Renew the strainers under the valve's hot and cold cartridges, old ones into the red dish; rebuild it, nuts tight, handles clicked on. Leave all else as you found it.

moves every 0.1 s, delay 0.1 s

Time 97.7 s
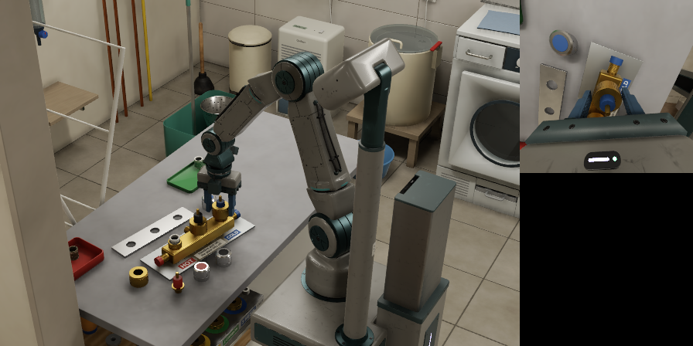C534 R471834704500600500594500466056e520711667

R500500500500565500500
R499500500500564500500
R500500500500560500500
R500500500500540499500
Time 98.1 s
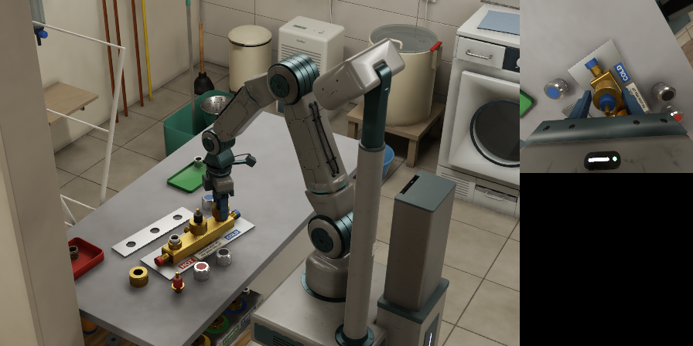C534 R471834704500600500522500402056e517711663

hold
hold
hold
R500500500500500500460
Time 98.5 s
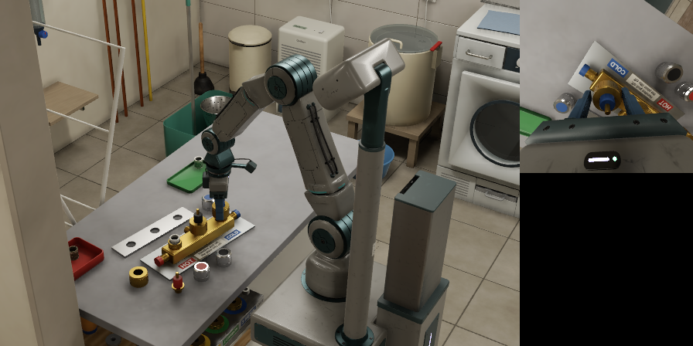C534 R471834704500600500497500400056e516711662

R500500500500500500460
R500500501500500500490
R500500501500500500490
R500500501500487501490
R500500501500465501500
